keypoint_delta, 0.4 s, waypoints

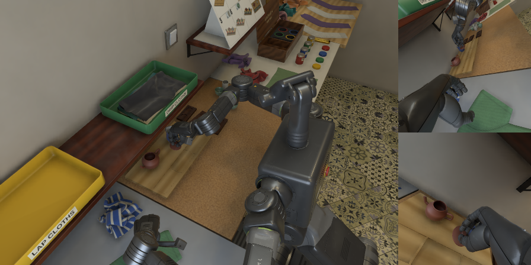R -103 944 847, -21 98 5, -83 -21 52, 6, tips 15 37 124, 21 57 125, 4 60 125, -12 54 122, -27 55 109. L -145 924 424, -1 99 10, 8 10 -99, 46, tips 15 -16 124, 21 -77 125, 4 -78 125, -13 -78 122, -28 -80 109. Base. Camera 1047, 0 72 70, 100 0 0

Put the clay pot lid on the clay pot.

R444498452489497506499499499t499506498i499497499m500497499r500500500l500500500 L500500500500500496499499505t500500500i500500500m500500500r500500500l500500500 B500500500
